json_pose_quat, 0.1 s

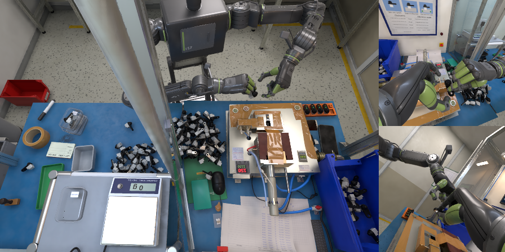R 429 150 270, 19 75 -64, 15 62 77, 0, tips 15 38 124, 16 55 126, 6 45 64, -10 42 58, -22 41 52. L 445 178 287, -9 -65 -75, -98 20 -5, 41, tips 15 -9 116, 15 -85 117, 7 -44 74, -10 -40 66, -21 -39 60. Base. Camera 865 -196 1014, -41 7 -91, 23 97 -3
{"right": {"position": [0.429, 0.150, 0.270], "rotation": [0.054, 0.110, 0.898, 0.422], "gripper": 0.000, "thumb": [0.015, 0.038, 0.124], "index": [0.016, 0.055, 0.126], "middle": [0.006, 0.045, 0.064], "ring": [-0.010, 0.042, 0.058], "little": [-0.022, 0.041, 0.052]}, "left": {"position": [0.445, 0.178, 0.287], "rotation": [0.256, 0.585, -0.732, 0.240], "gripper": 0.041, "thumb": [0.015, -0.009, 0.116], "index": [0.015, -0.085, 0.117], "middle": [0.007, -0.044, 0.074], "ring": [-0.010, -0.040, 0.066], "little": [-0.021, -0.039, 0.060]}, "base": [0.000, 0.000, 0.000]}

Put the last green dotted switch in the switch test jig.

{"right": {"thumb": [0.015, 0.045, 0.122], "index": [0.017, 0.046, 0.123], "middle": [0.006, 0.045, 0.065], "ring": [-0.011, 0.042, 0.057], "little": [-0.021, 0.041, 0.053]}, "left": {"position": [0.444, 0.172, 0.282], "rotation": [0.257, 0.578, -0.734, 0.248], "thumb": [0.015, -0.008, 0.116], "ring": [-0.010, -0.040, 0.065]}}
